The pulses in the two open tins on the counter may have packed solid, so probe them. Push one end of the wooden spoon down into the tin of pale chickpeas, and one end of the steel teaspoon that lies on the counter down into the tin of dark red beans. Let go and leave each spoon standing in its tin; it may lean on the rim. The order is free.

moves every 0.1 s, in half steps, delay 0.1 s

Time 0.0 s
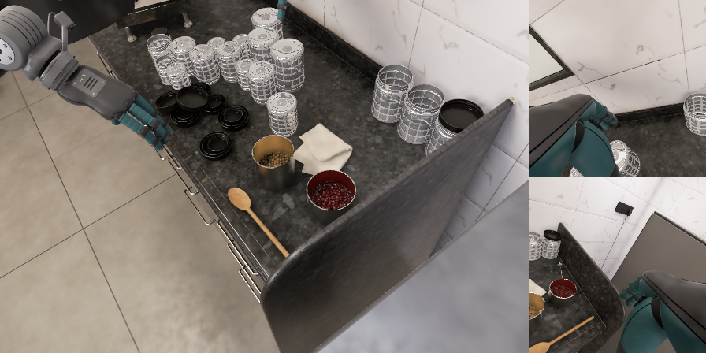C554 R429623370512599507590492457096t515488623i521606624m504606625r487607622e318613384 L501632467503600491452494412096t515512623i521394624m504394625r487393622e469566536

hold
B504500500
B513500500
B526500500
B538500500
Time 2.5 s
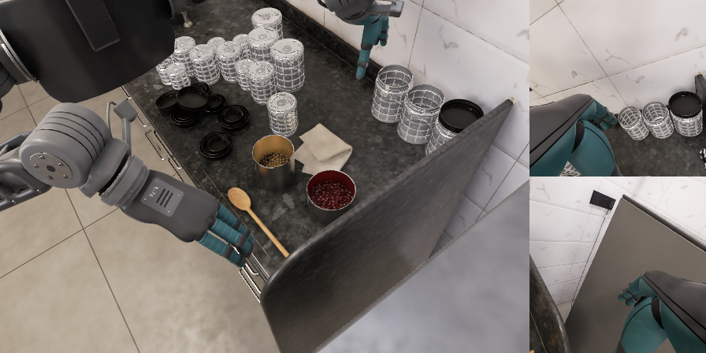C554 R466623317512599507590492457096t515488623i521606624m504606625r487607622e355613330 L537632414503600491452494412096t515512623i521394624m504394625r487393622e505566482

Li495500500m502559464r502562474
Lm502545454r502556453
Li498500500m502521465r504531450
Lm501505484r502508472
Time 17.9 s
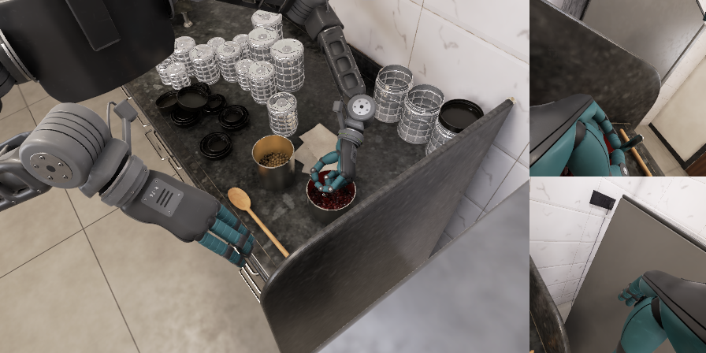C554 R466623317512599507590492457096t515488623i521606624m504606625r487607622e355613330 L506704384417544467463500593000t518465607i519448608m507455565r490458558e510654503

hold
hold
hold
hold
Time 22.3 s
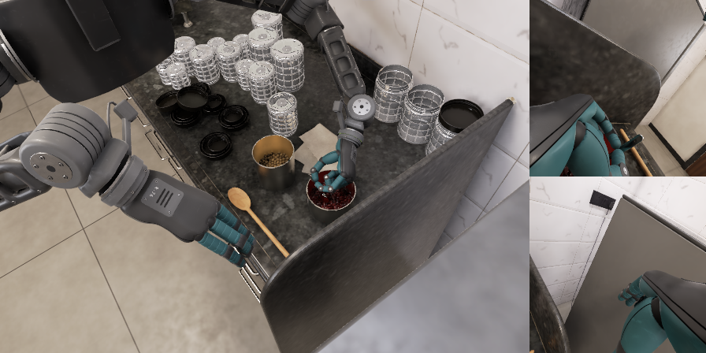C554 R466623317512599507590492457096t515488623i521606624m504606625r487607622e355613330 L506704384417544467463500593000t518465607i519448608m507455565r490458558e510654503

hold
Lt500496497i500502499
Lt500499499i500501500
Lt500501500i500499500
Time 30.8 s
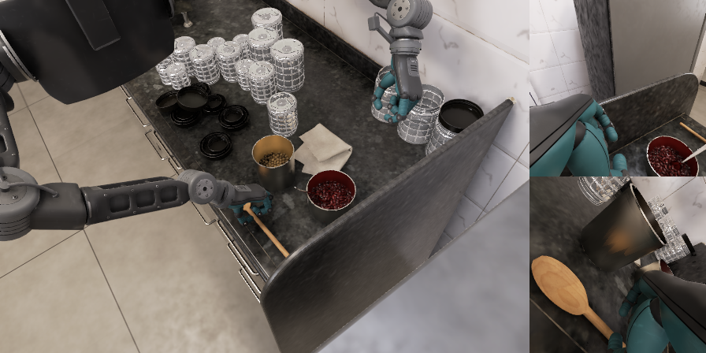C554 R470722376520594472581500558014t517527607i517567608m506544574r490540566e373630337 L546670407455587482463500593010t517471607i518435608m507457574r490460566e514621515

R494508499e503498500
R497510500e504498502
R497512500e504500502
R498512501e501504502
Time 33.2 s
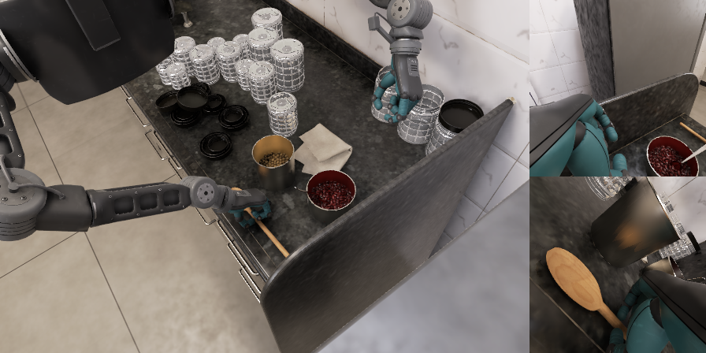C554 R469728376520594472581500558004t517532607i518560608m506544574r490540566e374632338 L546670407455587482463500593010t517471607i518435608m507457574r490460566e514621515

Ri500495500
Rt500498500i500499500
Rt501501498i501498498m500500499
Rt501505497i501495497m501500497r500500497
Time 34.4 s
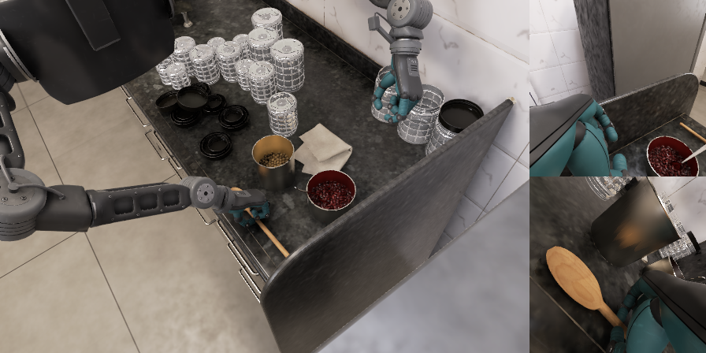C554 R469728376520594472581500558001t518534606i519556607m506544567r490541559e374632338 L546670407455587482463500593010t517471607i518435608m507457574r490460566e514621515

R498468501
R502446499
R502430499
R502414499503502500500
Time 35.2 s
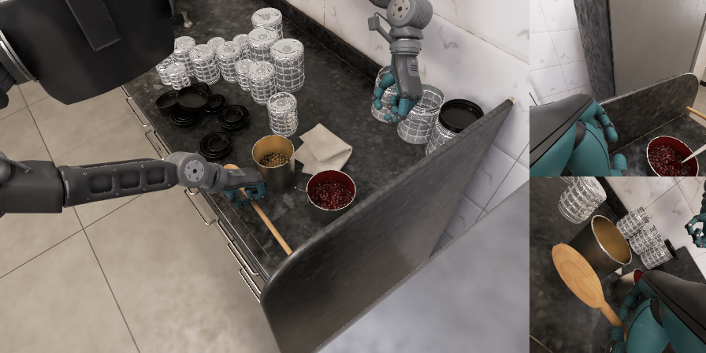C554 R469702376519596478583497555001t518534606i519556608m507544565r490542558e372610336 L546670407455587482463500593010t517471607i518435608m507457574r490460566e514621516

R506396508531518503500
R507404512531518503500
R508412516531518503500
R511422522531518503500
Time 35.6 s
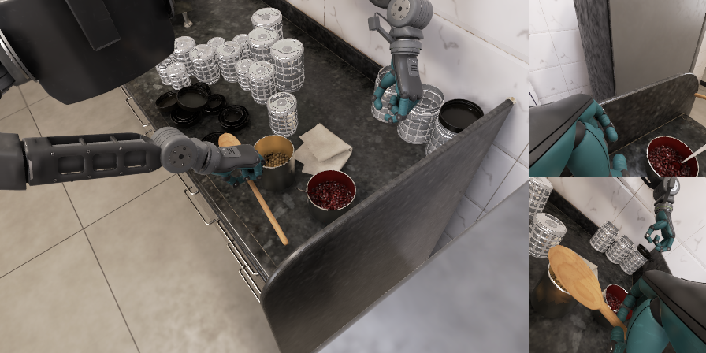C554 R470680379515599496590488542001t518534606i519556608m507545565r490542558e367595337 L546670407455587482463500593010t517471607i518435608m507457574r490460566e514621516

R513432525532520504500
R516442531532520504500
R518448537531518503500
R519456544533518502500
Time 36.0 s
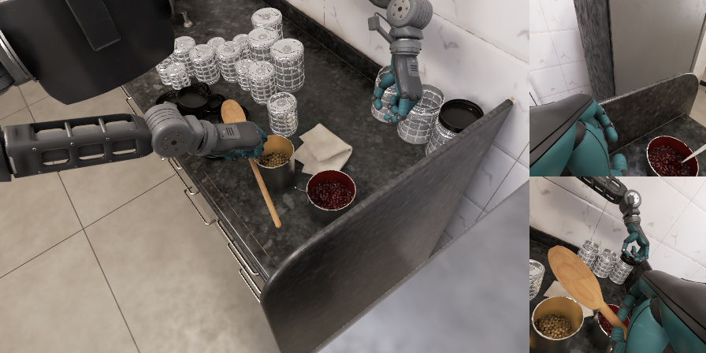C554 R472665385513598517595483525001t518534606i519556608m507545565r490542558e364593336 L546670407455587482463500593010t517471607i518435608m507457574r490460566e514621516

R521462547533520502500
R521470550531520503500e523476518
R522474555531518503500e528466524
R523480559533518502500e530472524
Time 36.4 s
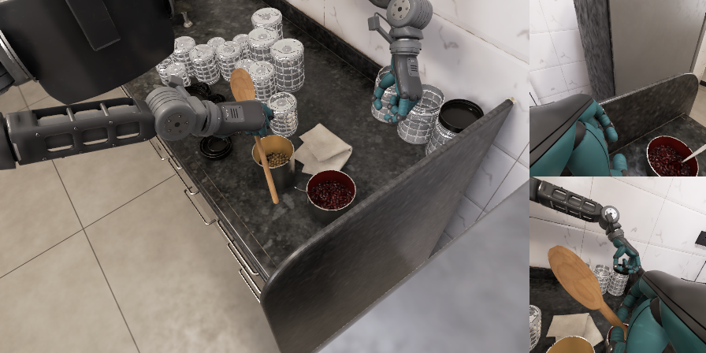C554 R477656396515591538598481507001t518534606i519556608m507545565r490542558e367590338 L546670407455587482463500593010t517471607i518435608m507457574r490460566e514621515

R524484560533518502500e531504513
R526490562531518503500e526550494
R524492560531520503500e524582485
R525496558531520503500t501504498i501495497m500500499r500500499
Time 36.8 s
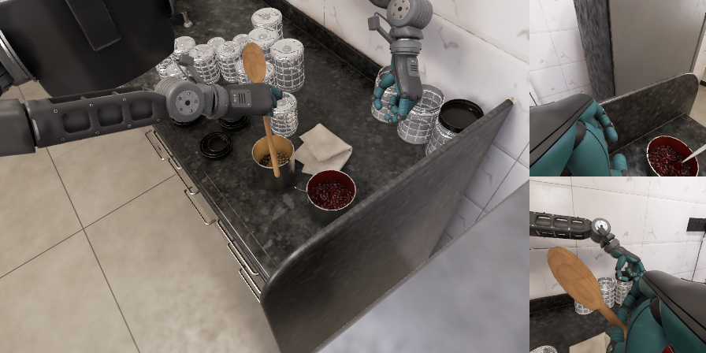C554 R482652410519581556598483490001t518534606i519556608m507545565r490542558e374591341 L546670407455587482463500593010t517471607i518435608m507457574r490460566e514621515

R522498555533520502500t501505498m500500498
R521502550534520503500i501494497r500501498
R517506546534520503500t501506497i501493496
R514510535530518501500t501505498i501494497
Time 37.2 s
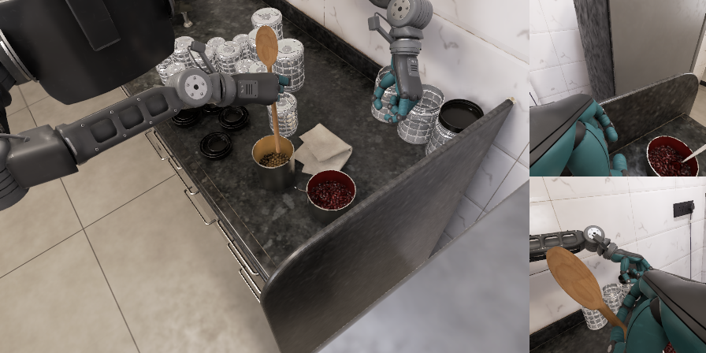C554 R487651422527566570596490473001t518534606i519556607m507545564r490543557e379612339 L546670407455587482463500593010t517471607i518435608m507457574r490460566e514621516

R509512526525516502500i500495497m500500499
R506512516520514502500t500502499i500497498
R503512510514510501500m500500501r500499501
R501510504507504499500
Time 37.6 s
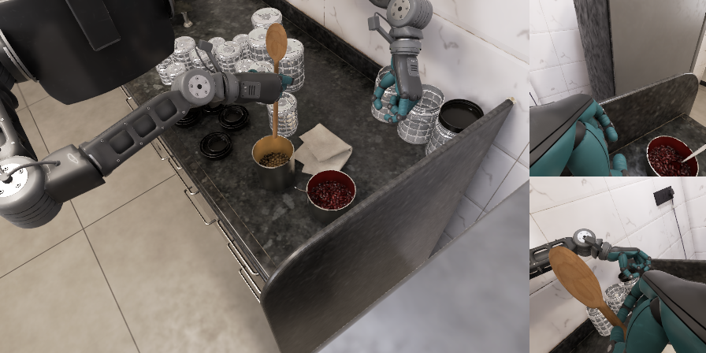C554 R490653428535553578592498460001t518534606i519556607m507545563r490543556e381630341 L546670407455587482463500593010t517471607i518435608m507457574r490460566e514621516

Rm500500502
hold
hold
hold
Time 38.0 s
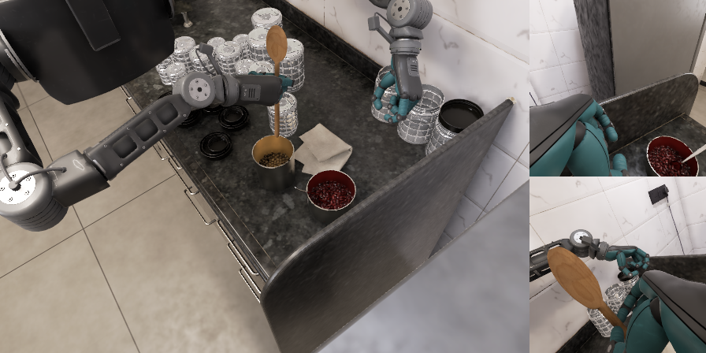C554 R490654429536550579591499459001t518534606i519556607m507545564r490542557e380634342 L546670407455587482463500593010t517471607i518435608m507457574r490460566e514621516

hold
hold
hold
hold
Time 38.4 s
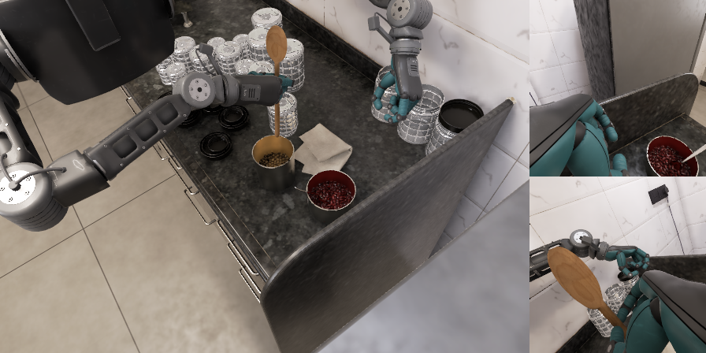C554 R490654429536550579591499459001t518534606i519556607m507545565r490542557e380634342 L546670407455587482463500593010t517471607i518435608m507457574r490460566e514621516

hold
hold
hold
hold
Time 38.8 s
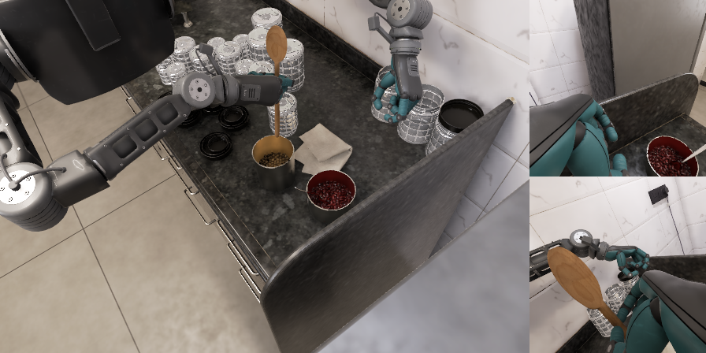C554 R490654429536550579591499459001t518534606i519556607m507545565r490542557e380634342 L546670407455587482463500593010t517471607i518435608m507457574r490460566e514621516

R503514495
R504532489
R500552487
R495566488
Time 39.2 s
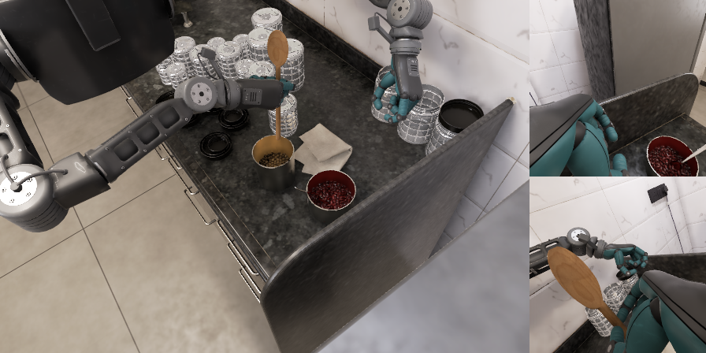C554 R490657428536550579591499459001t518534606i519556607m507545565r490542557e380635342 L546670407455587482463500593010t517471607i518435608m507457574r490460566e514621516

R494574490
R495570491
R495558494501500502500
R495544494
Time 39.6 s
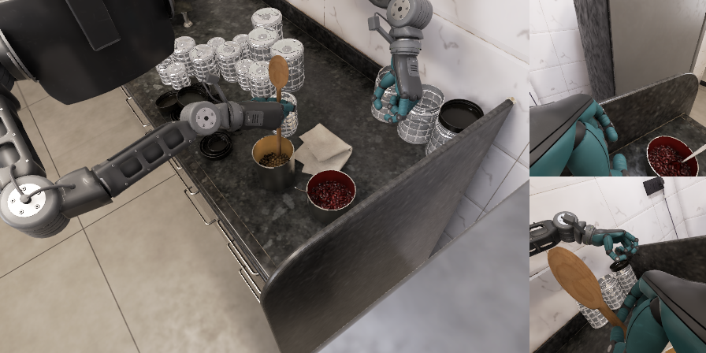C554 R489672426536550579591499459001t518534606i519556607m507545565r490542557e376645344 L546670407455587482463500593010t517471607i518435608m507457574r490460566e514621516

R496534495e488528507
R496530495e488532510
R498528494e488530510
R499526496e489526509
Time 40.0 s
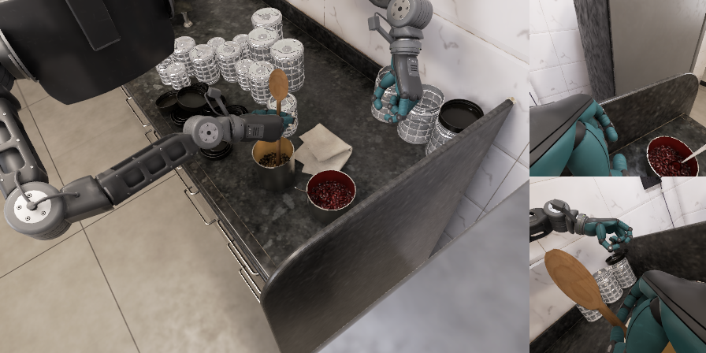C554 R488680425536550579591500459001t518534606i519556607m507545565r490542557e374651345 L546670407455587482463500593010t517471607i518435608m507457574r490460566e514621515

R497524497e491524511
R497522497e491522508
R499514498
hold
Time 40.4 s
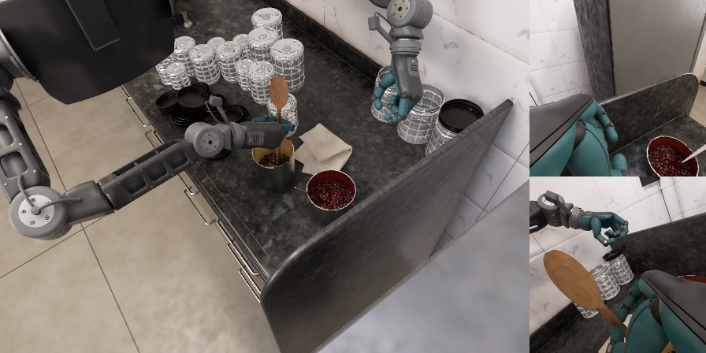C554 R488685424536550579591500459001t518534606i519556607m507545565r490542557e371656347 L546670407455587482463500593010t517471607i518435608m507457574r490460566e514621515

hold
hold
hold
hold
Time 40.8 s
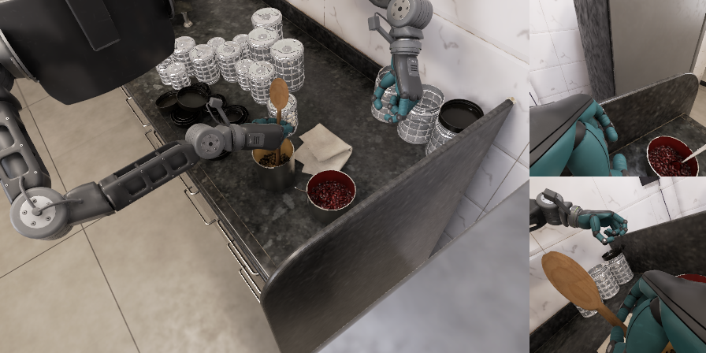C554 R488685424536550579591500459001t518534606i519556607m507545565r490542557e371657347 L546670407455587482463500593010t517471607i518435608m507457574r490460566e514621516

hold
hold
hold
hold
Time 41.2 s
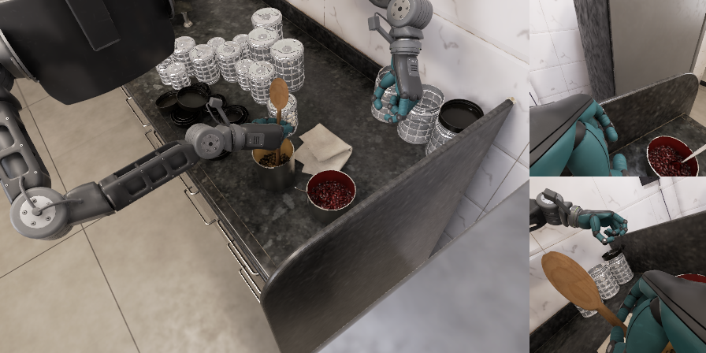C554 R488685424536550579591500459001t518534606i519556607m507545565r490542557e371657347 L546670407455587482463500593010t517471607i518435608m507457574r490460566e514621516

hold
hold
Rt500501500i501498499
Ri500499500
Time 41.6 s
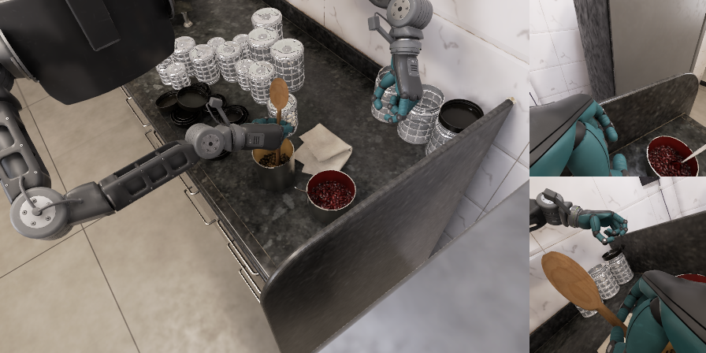C554 R488685424536550579591500459001t518534606i519556607m507545565r490542557e371657347 L546670407455587482463500593010t517471607i518435608m507457574r490460566e514621516

Rt500498500i500501500
Rt500496500i499504500
Rt500494500i499508499m500500501r500500501
Rt499489500i498513500m500499505r500499504
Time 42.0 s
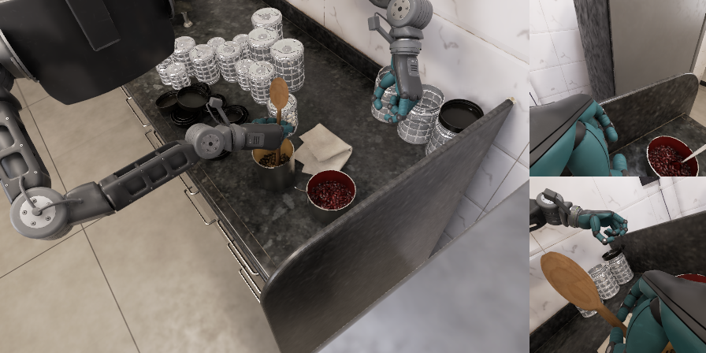C554 R488685424536550579591500459004t518532606i519557608m507545565r490542557e371657347 L546670407455587482463500593010t517471607i518435608m507457574r490460566e514621516

Rt499494500i499510500m500500506r500499505
Rm500500506r500499506
Ri500501500m500500505r500499505
hold
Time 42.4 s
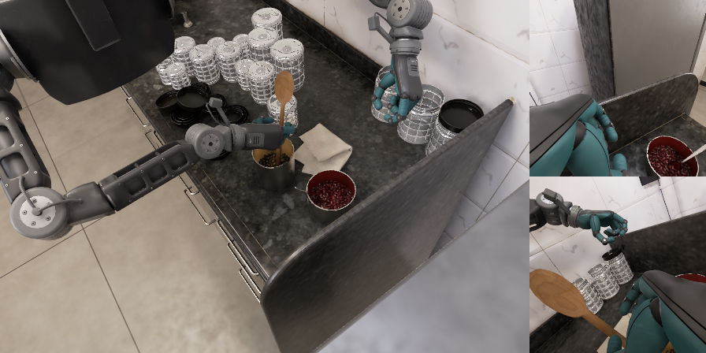C554 R488685424536550579591500458018t517524606i517570607m507544571r490541562e371657347 L546670407455587482463500593010t517471607i518435608m507457574r490460566e514621516

R499498496
R493490482r500500501
R486478467497500500500
R480462454496500501500
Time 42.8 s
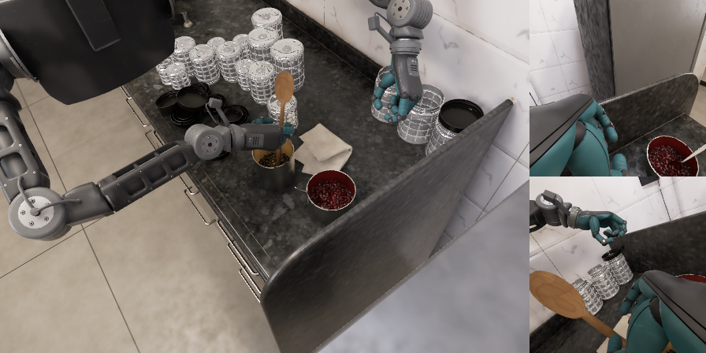C554 R488685422536550579591500459017t517524606i517569607m507544574r490540565e371656346 L546670407455587482463500593010t517471607i518435608m507457574r490460566e514621516

R477452451491500505500
R478450455479500509500
R483448464470500514500
R487446472467500517500
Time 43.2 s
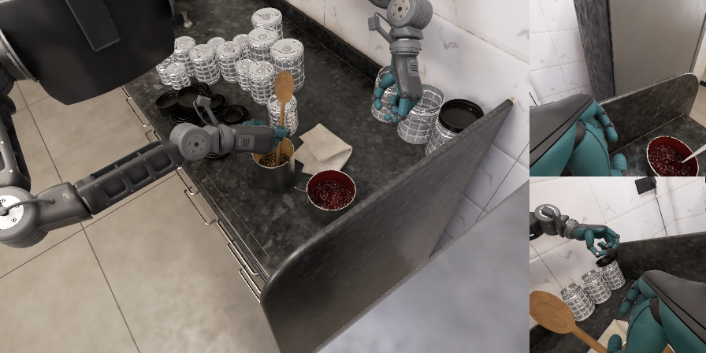C554 R483676412535558574591499458017t517524606i517569607m507544574r490540566e367642338 L546670407455587482463500593010t517471607i518435608m507457574r490460566e514621516

R489446475464498517500
R491446476464498517500
R491446479466500515500
R492448484470500514500
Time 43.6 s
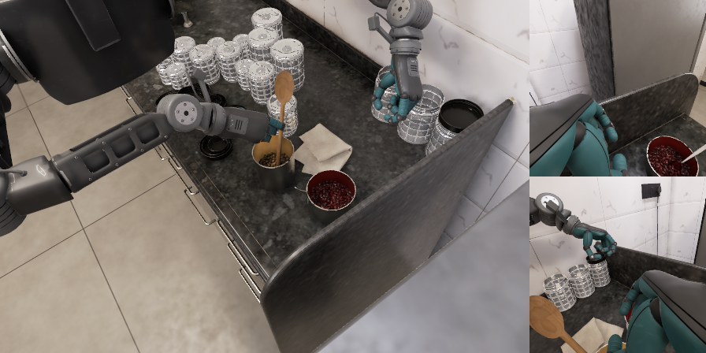C554 R480665406526578557591500459017t517524606i517569607m507544574r490540566e371620335 L546670407455587482463500593010t517471607i518435608m507457574r490460566e514621516

R494454487475500513500
R497466490479500509500
R498478494487500506500
R499490498
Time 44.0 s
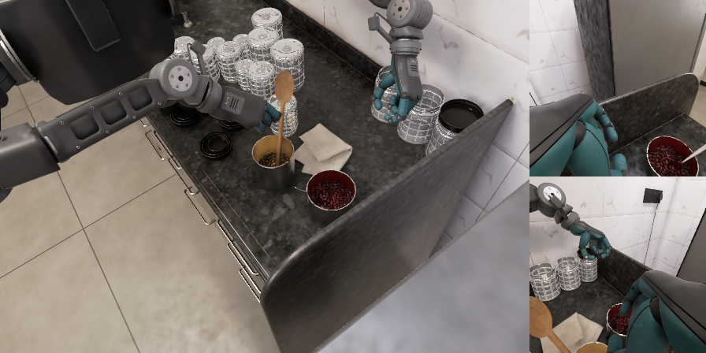C554 R478656402519589540591500458017t517524606i517569607m507544574r490540566e374606337 L546670407455587482463500593010t517471607i518435608m507457574r490460566e514621516

R500496500
hold
hold
hold
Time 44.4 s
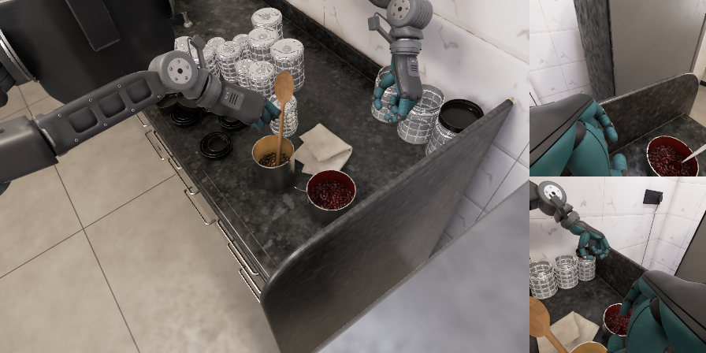C554 R478655402518591538591500458017t517524606i517569607m507544574r490540566e374604338 L546670407455587482463500593010t517471607i518435608m507457574r490460566e514621516

hold
hold
hold
hold
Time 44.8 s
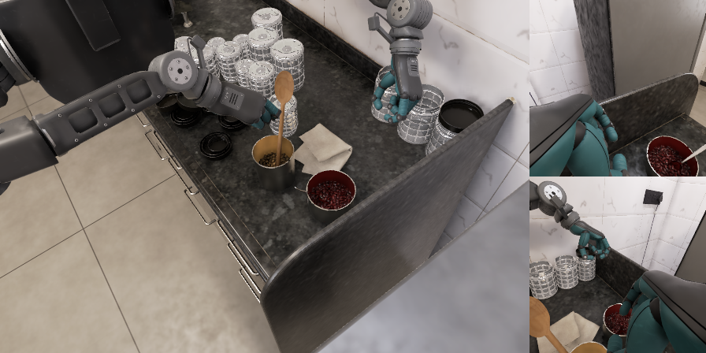C554 R478655402518591538591500458017t517524606i517569607m507544574r490540566e374604338 L546670407455587482463500593010t517471607i518435608m507457574r490460566e514621516

hold
hold
hold
hold
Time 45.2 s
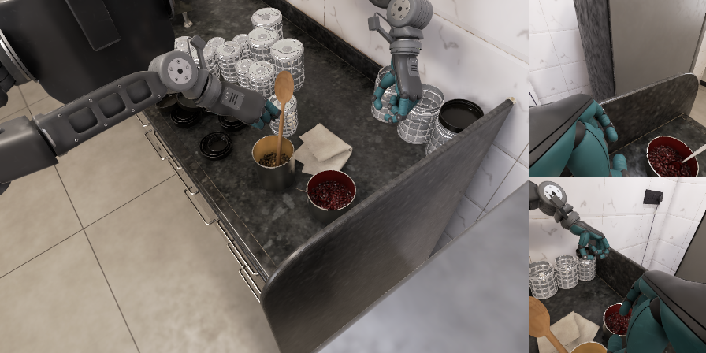C554 R478655402518591538591500458017t517524606i517569607m507544574r490540566e374604338 L546670407455587482463500593010t517471607i518435608m507457574r490460566e514621516

hold
hold
hold
hold
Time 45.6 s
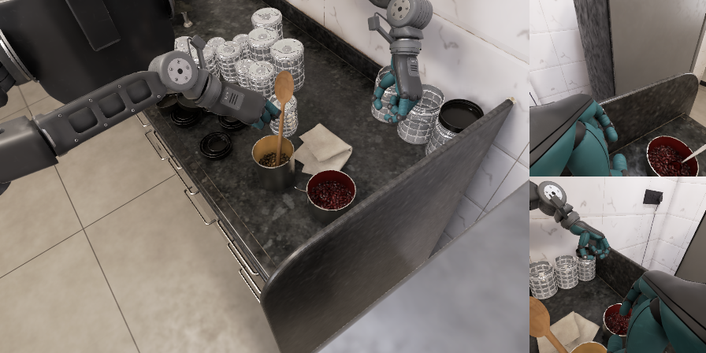C554 R478655402518591538591500458017t517524606i517569607m507544574r490540566e374604338 L546670407455587482463500593010t517471607i518435608m507457574r490460566e514621516

done
